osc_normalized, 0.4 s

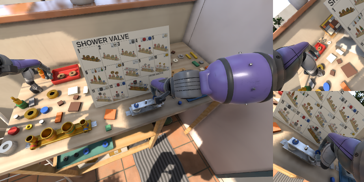R 470 -87 62, 0 0 -100, 94 34 0, 8, tips 18 31 107, 18 62 108, 6 45 63, -10 43 56. L 490 378 142, 0 0 -100, -100 -1 0, 52, tips 15 -13 124, 23 -80 125, 6 -80 126, -10 -40 66. Base. Head 0 52. Camera 174 0 487, 62 0 -78, 0 -100 0

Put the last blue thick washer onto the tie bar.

[-0.006, 0.003, -0.009, 0.000, 0.000, 0.000, 1.00, 0.000, 0.000, 0.000, 0.000, 0.000, 0.000, 0.000, 0.000, 0.000, 0.000, 0.000, 0.000, 0.000, 0.000, 0.000, 0.000, 0.000, 0.000, -0.09, 0.000, 0.000, 0.000, 0.000, 0.000, 0.000, 0.000, 0.000, 0.000, 0.000, 0.000, 0.000, 0.000, 0.000, 0.000, 0.000, 0.000]
